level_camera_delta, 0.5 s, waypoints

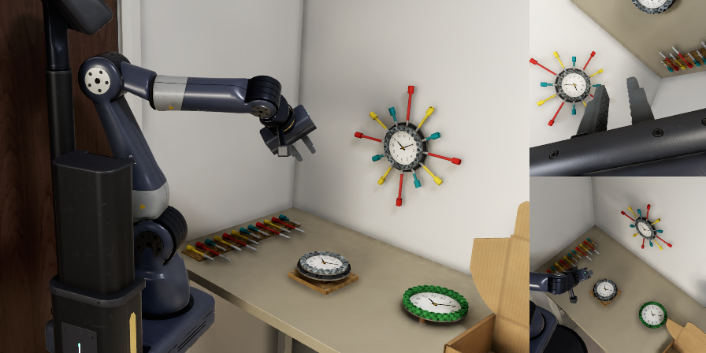R 108 440 1517, 45 68 58, -82 57 -4, 24. Camera 1607, 1 31 95, 100 -4 0

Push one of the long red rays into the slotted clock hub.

R558520554467428468500
